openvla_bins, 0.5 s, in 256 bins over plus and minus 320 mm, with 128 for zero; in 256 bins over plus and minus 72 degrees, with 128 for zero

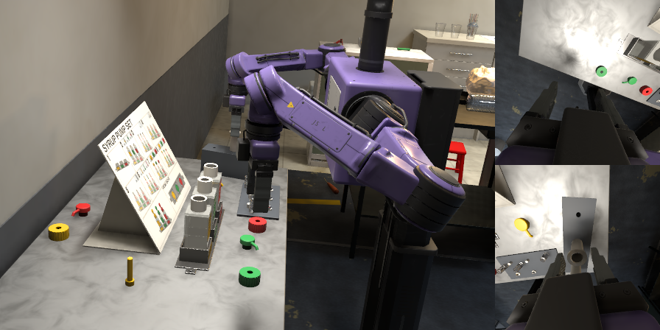R -39 -113 1879, -8 94 35, 4 -34 94, 51. L 19 62 1110, -8 93 35, -14 -36 92, 74. Base. Camera 705, 8 -93 -35

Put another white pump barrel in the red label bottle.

129 118 124 128 128 128 1 128 128 128 128 128 128 199 128 128 128
